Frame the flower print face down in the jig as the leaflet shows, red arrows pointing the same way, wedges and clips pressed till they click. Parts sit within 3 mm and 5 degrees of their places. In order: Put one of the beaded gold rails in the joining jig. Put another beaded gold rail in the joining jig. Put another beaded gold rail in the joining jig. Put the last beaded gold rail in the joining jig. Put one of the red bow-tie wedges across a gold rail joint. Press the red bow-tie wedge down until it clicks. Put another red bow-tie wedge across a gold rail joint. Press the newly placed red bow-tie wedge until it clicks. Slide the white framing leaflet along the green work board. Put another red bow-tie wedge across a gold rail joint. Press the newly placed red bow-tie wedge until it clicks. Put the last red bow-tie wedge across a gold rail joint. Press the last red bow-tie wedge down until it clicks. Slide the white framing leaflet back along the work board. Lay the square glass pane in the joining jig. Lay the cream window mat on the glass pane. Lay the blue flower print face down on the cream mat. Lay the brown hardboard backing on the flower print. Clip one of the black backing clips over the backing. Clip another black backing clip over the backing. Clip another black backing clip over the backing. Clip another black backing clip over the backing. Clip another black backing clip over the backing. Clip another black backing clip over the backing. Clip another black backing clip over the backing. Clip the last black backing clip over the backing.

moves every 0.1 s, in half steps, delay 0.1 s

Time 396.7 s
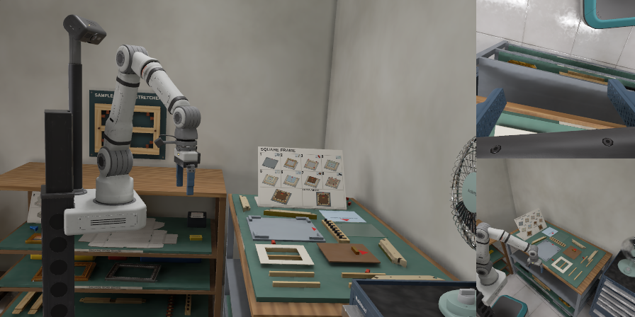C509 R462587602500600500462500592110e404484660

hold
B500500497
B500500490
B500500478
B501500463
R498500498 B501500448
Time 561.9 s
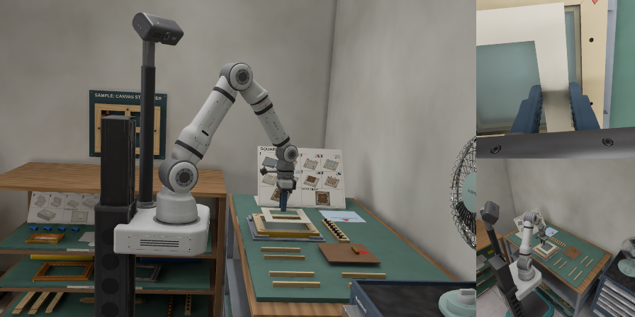C509 R552624688500600504493496600028e499495656

R502510502
hold
hold
R497504512502500504500
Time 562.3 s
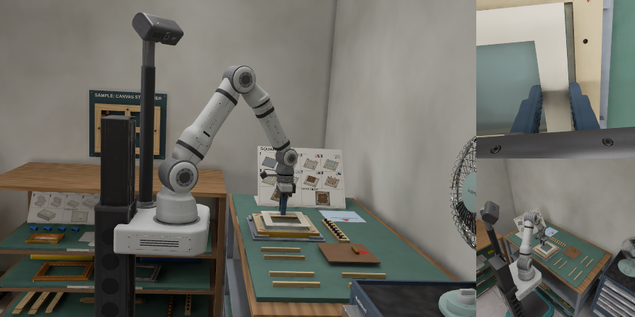C509 R552627690500600504494496600028e501497657

R493510522501500508500
R495514520
R497514508
R502512500
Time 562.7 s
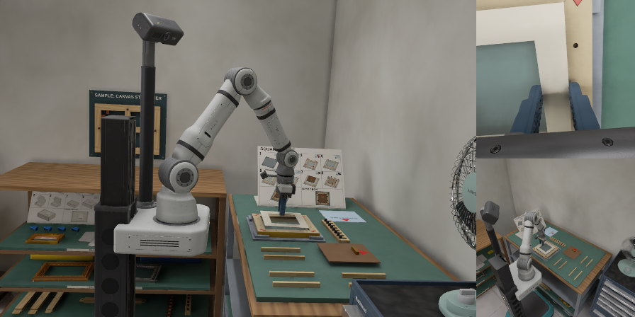C509 R551629693496600505494495600028e503498659

R506510498
R506506498
R504502496
R502502496500500496500
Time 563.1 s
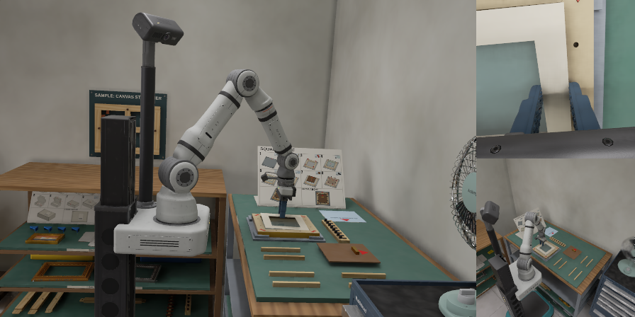C509 R552631693496600505494495600028e504500660

R500504496
R500504498500498496500
R500504498500498496500
R500502498
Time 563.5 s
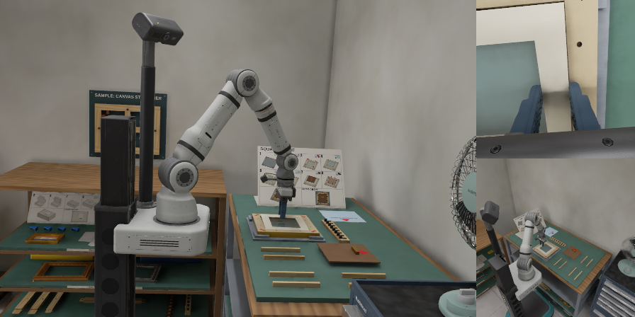C509 R552632692498600505493495600028e504499660

hold
hold
hold
R500500500500500500510
hold
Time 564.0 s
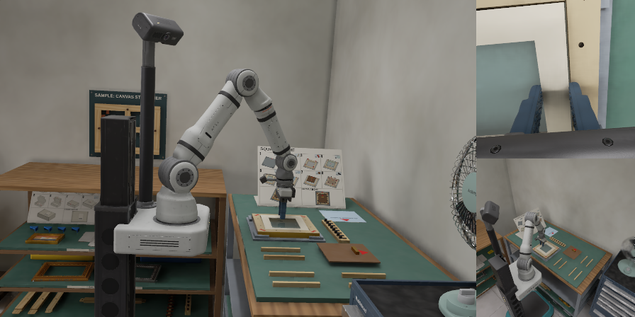C509 R552632692500600505493495600028e504499660

hold
hold
hold
hold
R500490500
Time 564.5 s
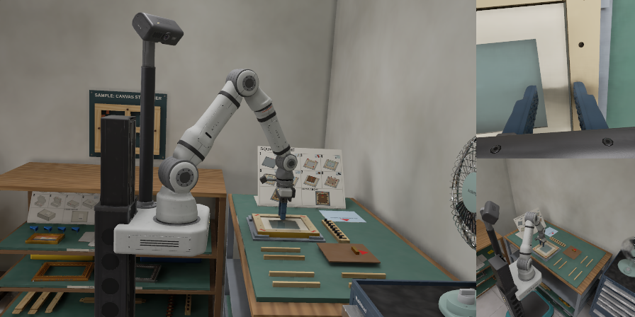C509 R552632692500600505493495600038e504499660

R500476500
R500456500
R498436500
R500432500
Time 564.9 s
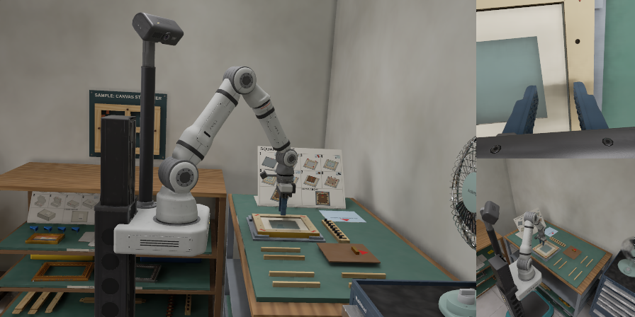C509 R552626692500600505493495600038e501497658

R500444500
R500468500
R500486500
hold
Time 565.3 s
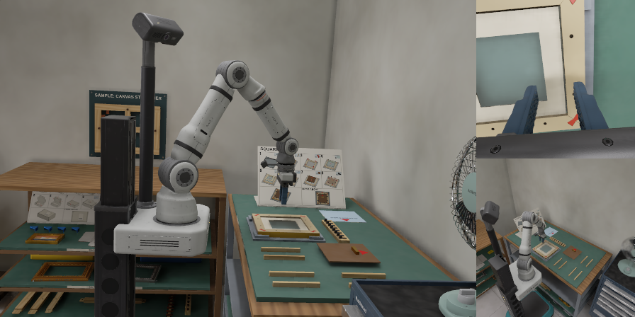C509 R552616692500600505493495600038e495493655

hold
hold
R517502509500500496540
R539504521500500494540
R568510538499500492540
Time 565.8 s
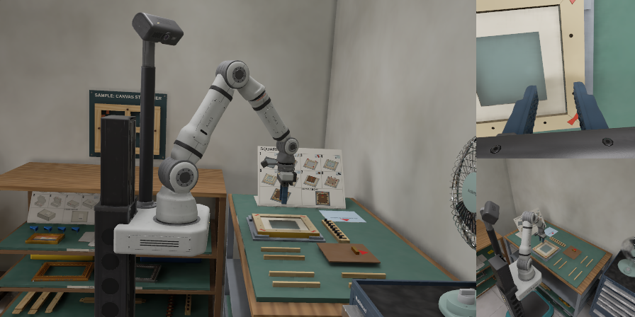C509 R553616692500600505493495600041e495493655

R589514550499500488540
R603514557499500486500
R606514559499500484500
R608514561499500484500
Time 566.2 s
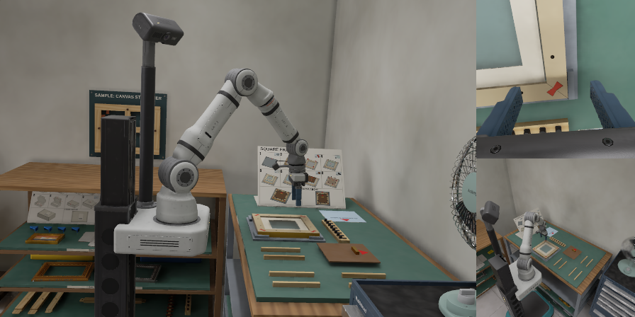C509 R570618702508600504493496600077e504500661

R610516563499500484500
R610514563499500484500
R610514561499500484500
R610514561499500484500
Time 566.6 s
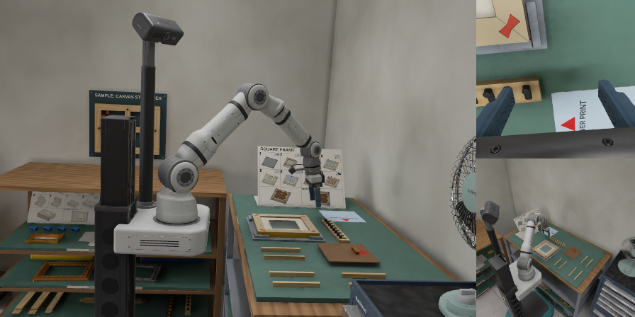C509 R592621714518598503493498600090e516513670

R610514561501502484500
R608514559501502484500
R601512554499500484500
R579510545499500486500
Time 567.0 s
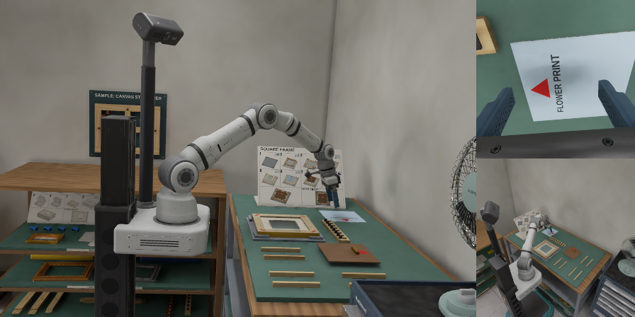C509 R614624727528596503494499600090e526532678

R554506531
R527500516500500494500
R510500505
hold
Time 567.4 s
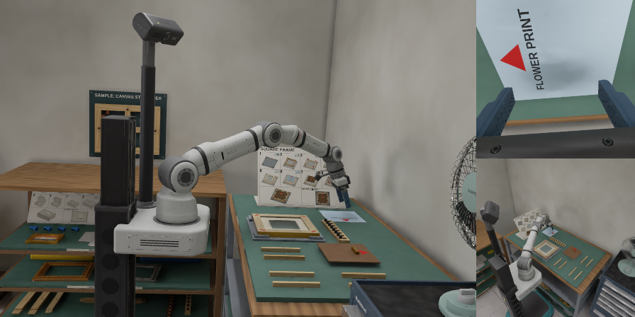C509 R627626733534594502494500600090e532547682

hold
R500510500
R498522502
R498538502500500502500
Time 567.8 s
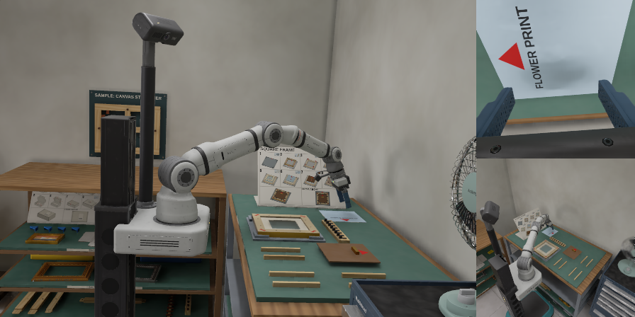C509 R627627734535594502494500600090e532547682

R498546504
R500546502
R498540502
R498534500
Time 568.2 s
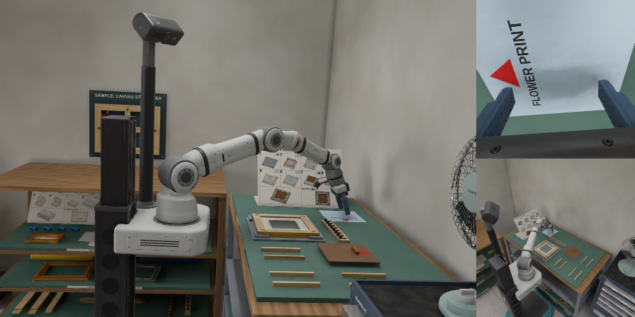C509 R626635734534594502494500600090e533552683

R498528500
R500518498
R498518500
R488518501
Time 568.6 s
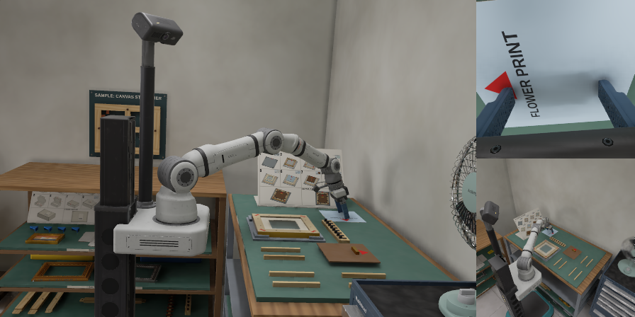C509 R626639734535594503494500600090e533554684

R474518502
R451518507
R433518510
R419518513
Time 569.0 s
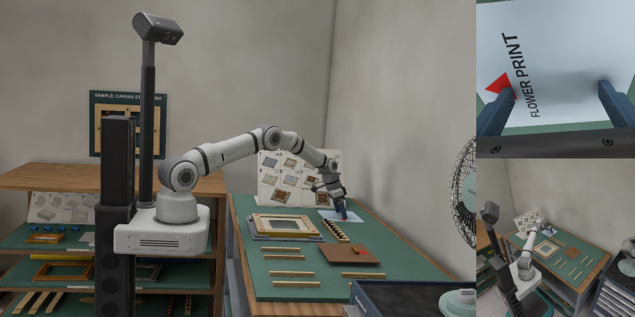C509 R623639735536593503494500600090e531549684

R411518512
R415518513
R425518511
R441518508
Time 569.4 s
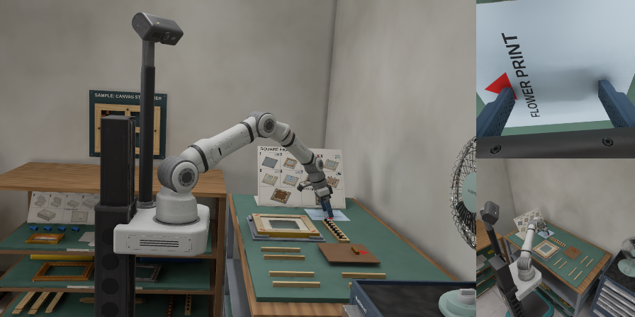C509 R608639737536593503493500600090e524537686

R454518505
R472518502
hold
hold
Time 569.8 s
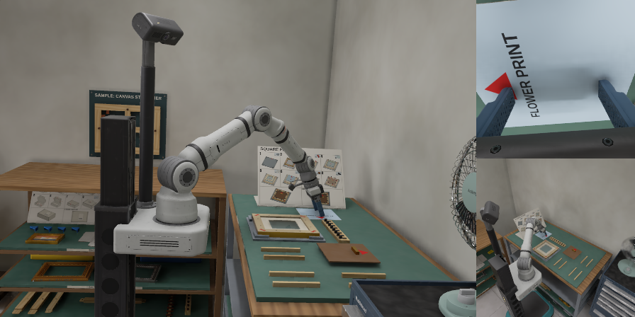C509 R600639739536593503494500600090e520533687

R478516499
R464516498
R448516497
R436516494
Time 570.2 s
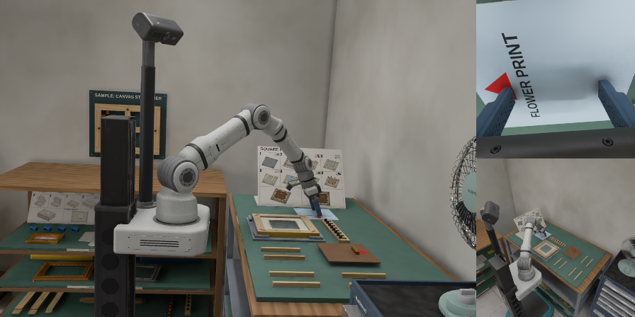C509 R596639739536593503494500600090e519531687

R420516493
R408516492
R402516492
R400516490
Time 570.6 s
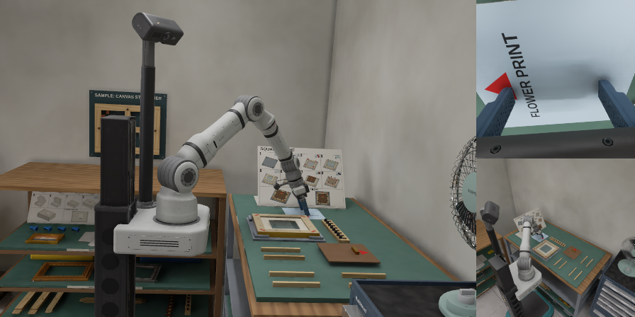C509 R581639738536593503493500600090e512523687

R400516490
R400516492500500506500
R400514492
R400514490
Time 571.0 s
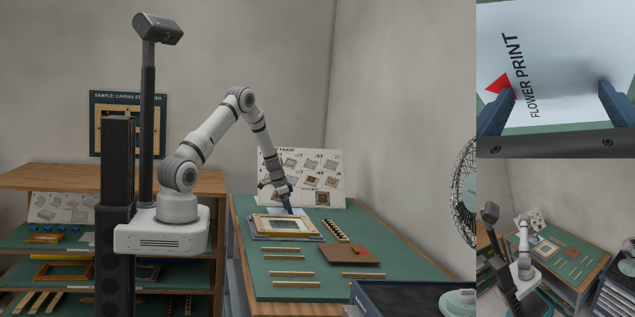C509 R563639736536593503493500600090e503515687

R400514490
R400514490
R400514490
R402514490
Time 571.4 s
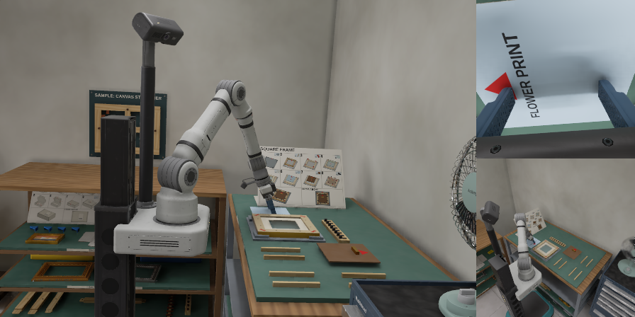C509 R544639735535593503493500600090e494509688

R402514492
R406512492
R414512491
R428512491
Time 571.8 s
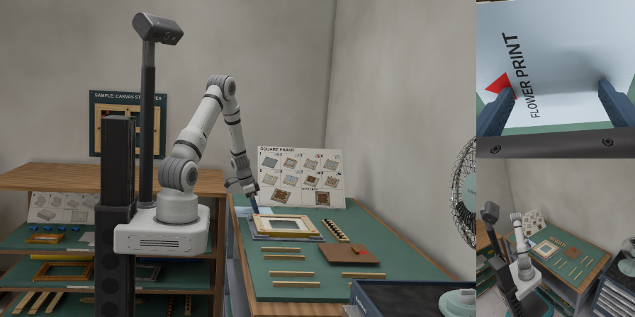C509 R526639734535593503493500600090e484505688

R444512494
R458512495
R474512496
hold
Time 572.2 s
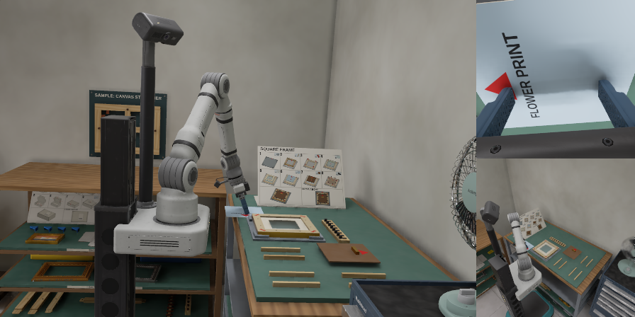C509 R517639733535594503493500600090e478503689

hold
R494494498
R492474496498498502500
R487458491488488501500
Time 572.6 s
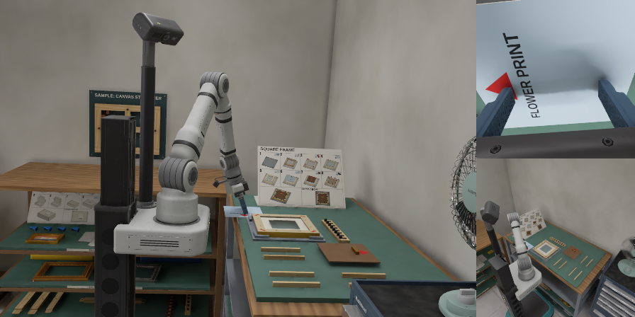C509 R516638733535594502493500600090e478503688

R477458481474476500500
R470470474458460495500
R466484470448450491500
R462490468445446484500
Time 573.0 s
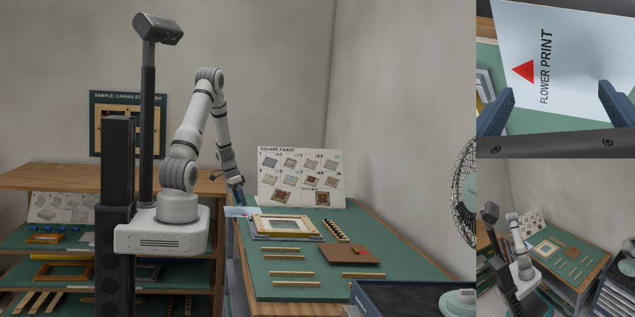C509 R511631728537592490473522594090e473499685

R462490468445444480500
R464488470448444475500
R464488470450444469500
R466486474454444463500
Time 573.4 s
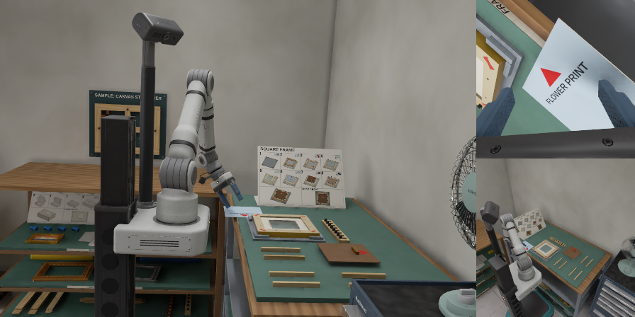C509 R503628722558578475448559562090e464501690

R465486476458444459500
R465484478463446456500
R465484480467446452500
R471484486473448452500
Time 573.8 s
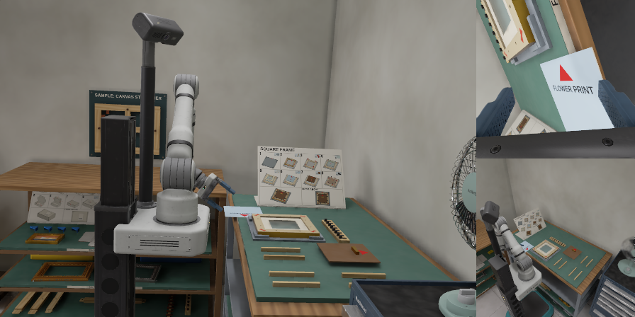C509 R496625717586549486454587520090e449506697

R479490491479452455500
R498508494488470471500
R514524495
R516522497
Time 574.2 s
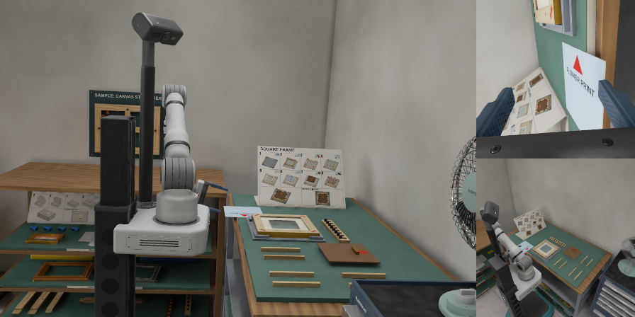C509 R493625715597524507476597498090e437517706

hold
R500500498500500500500
R500500498
hold
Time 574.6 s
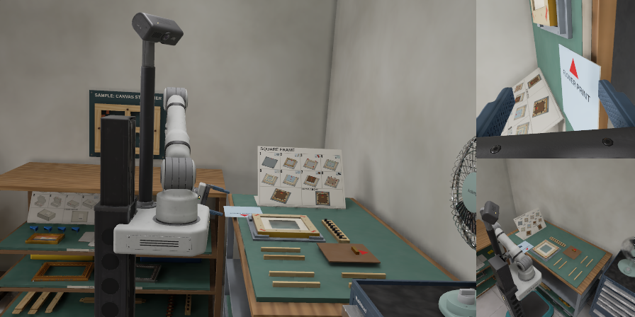C509 R494627715597524507476597498090e438520708

R500504500
R502506500
R502506500
hold
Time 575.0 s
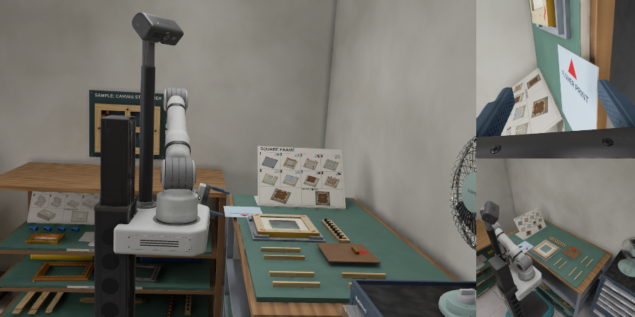C509 R494628715597524507476597498090e438520709

R500500500
hold
R502502502502500500460
R501506508502500500460
R505512514502500498460
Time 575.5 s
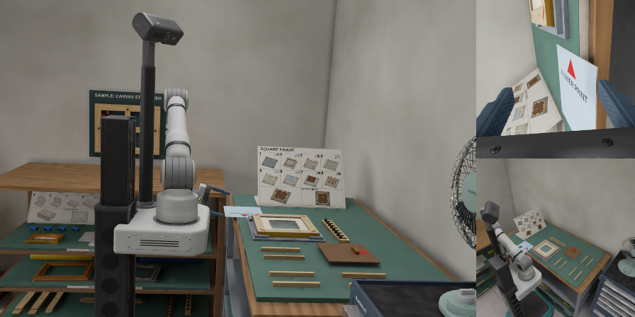C509 R495628715597524507476597499090e438521709

R513510513
R522506507500500500460
R524502502500500500460
R522502501500500500460
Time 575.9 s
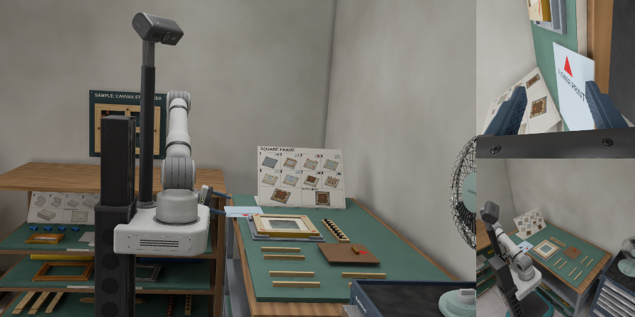C509 R498630717597524507476597499058e440523711

R514500503500500500460
R506500500500500500460
R500500500500500500464
hold
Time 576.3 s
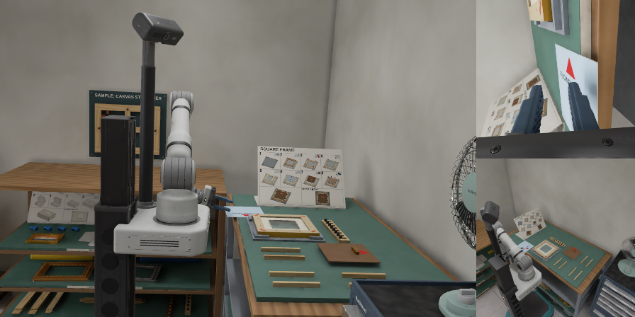C509 R500630717597523507477597500022e444523712

hold
hold
R488496499500496500530
R478494501500494500500
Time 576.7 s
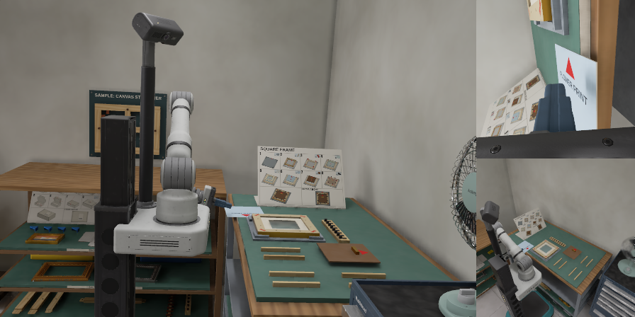C509 R500630717597523507477597499000e443523712

R470494502500494502500
R474496502500494502540
R484496501500496500540
R494498500500498500540
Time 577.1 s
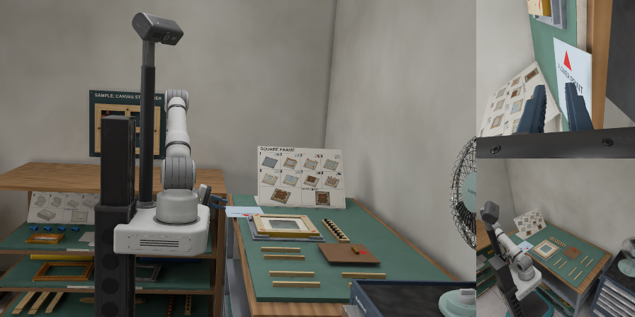C509 R494629718596524511476597498024e439522710

R500500500500500500540
R500500500500500500540
R500500500500500500540
R500500500500500500534
